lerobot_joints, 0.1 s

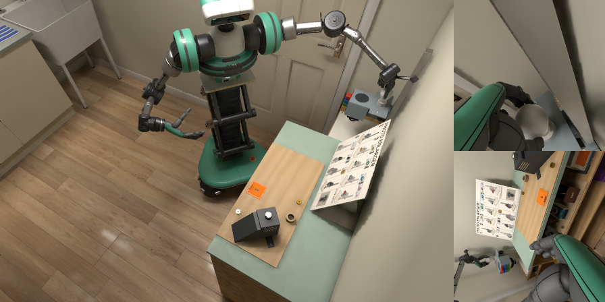R joints -10 37 30 115 116 -89 65, 347 -250 1103, -22 96 16, 71 27 -65, 96, tips 15 -12 123, 21 106 124, 4 106 125, -13 107 122, -28 104 102. L joints -50 117 21 58 87 -83 125, 398 712 1013, 9 8 -99, 70 -71 1, 49, tips 15 -19 124, 24 -83 125, 6 -82 125, -10 -40 63, -21 -39 57. Torso joints 316. Base. Camera 1228 -334 2064, -57 14 -81, 29 96 -4
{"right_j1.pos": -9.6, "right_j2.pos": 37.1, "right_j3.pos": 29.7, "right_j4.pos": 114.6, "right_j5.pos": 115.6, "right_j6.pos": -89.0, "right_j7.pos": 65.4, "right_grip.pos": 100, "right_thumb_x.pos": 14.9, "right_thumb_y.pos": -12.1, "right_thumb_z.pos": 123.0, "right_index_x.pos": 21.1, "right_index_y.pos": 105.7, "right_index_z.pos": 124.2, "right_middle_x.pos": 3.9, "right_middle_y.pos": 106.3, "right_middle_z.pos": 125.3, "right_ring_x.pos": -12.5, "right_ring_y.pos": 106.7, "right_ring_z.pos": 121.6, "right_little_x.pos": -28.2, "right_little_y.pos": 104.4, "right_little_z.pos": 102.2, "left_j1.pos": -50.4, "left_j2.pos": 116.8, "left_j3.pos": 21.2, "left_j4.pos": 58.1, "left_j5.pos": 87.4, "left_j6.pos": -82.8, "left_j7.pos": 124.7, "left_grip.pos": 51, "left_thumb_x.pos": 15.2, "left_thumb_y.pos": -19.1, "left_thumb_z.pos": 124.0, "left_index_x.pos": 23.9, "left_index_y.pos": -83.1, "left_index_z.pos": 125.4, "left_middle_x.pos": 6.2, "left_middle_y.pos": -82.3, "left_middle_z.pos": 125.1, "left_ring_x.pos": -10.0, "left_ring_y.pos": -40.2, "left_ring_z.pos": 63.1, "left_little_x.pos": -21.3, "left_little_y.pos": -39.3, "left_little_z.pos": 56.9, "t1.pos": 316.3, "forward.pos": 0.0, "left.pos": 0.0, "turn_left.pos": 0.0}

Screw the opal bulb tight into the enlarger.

{"right_j1.pos": -9.7, "right_j2.pos": 37.0, "right_j3.pos": 29.7, "right_j4.pos": 114.6, "right_j5.pos": 115.5, "right_j6.pos": -89.0, "right_j7.pos": 65.3, "right_grip.pos": 100, "right_thumb_x.pos": 14.9, "right_thumb_y.pos": -12.0, "right_thumb_z.pos": 123.1, "right_index_x.pos": 21.1, "right_index_y.pos": 105.6, "right_index_z.pos": 124.3, "right_middle_x.pos": 3.9, "right_middle_y.pos": 106.3, "right_middle_z.pos": 125.3, "right_ring_x.pos": -12.6, "right_ring_y.pos": 106.7, "right_ring_z.pos": 121.6, "right_little_x.pos": -28.2, "right_little_y.pos": 104.3, "right_little_z.pos": 102.2, "left_j1.pos": -39.1, "left_j2.pos": 111.3, "left_j3.pos": 14.9, "left_j4.pos": 68.8, "left_j5.pos": 77.0, "left_j6.pos": -78.0, "left_j7.pos": 118.0, "left_grip.pos": 35, "left_thumb_x.pos": 16.2, "left_thumb_y.pos": -34.4, "left_thumb_z.pos": 121.3, "left_index_x.pos": 22.8, "left_index_y.pos": -73.3, "left_index_z.pos": 124.3, "left_middle_x.pos": 6.3, "left_middle_y.pos": -75.0, "left_middle_z.pos": 124.1, "left_ring_x.pos": -10.0, "left_ring_y.pos": -40.3, "left_ring_z.pos": 60.7, "left_little_x.pos": -20.3, "left_little_y.pos": -40.3, "left_little_z.pos": 54.5, "t1.pos": 317.1, "forward.pos": 0.0, "left.pos": 0.1, "turn_left.pos": 0.0}
